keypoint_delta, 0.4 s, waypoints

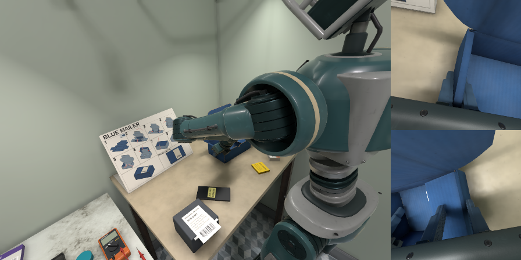R 223 535 938, -35 93 8, 78 24 58, 37. L 61 592 820, -34 83 45, 79 0 61, 10. Base. Camera 615, -4 46 89, 100 10 0

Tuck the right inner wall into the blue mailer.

R470525480557522543552489539 L501518499492496500500495505 B500500500
